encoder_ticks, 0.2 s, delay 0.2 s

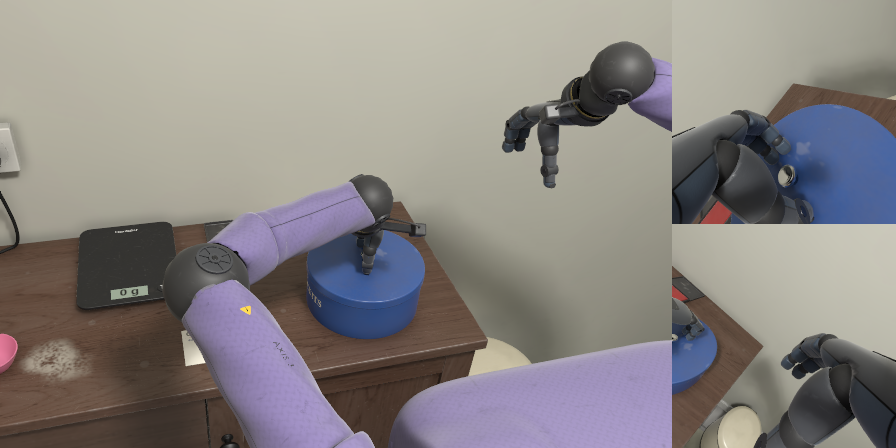R joints 134 29 -80 95 84 -97 64, 563 -121 318, 0 0 -100, 100 0 0, 83, tips 17 -11 104, 26 92 107, 7 92 107. L joints 120 26 -104 90 74 -58 55, 652 81 104, 1 0 -100, -95 30 -1, 51, tips 17 -9 106, 26 -75 106, 7 -75 106. Torso joints 182. Camera -135 405 784, 76 -26 -59, -27 -96 6
3573,2383,1141,3124,3005,943,2778,83,17,-11,104,26,92,107,7,92,107,3418,2343,865,3076,2891,1383,2672,51,17,-9,106,26,-75,106,7,-75,106,182

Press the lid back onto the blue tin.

3573,2383,1141,3125,3005,943,2779,83,17,-11,104,26,92,107,7,92,107,3424,2343,871,3076,2899,1375,2667,62,17,-1,105,26,-78,106,7,-78,106,182
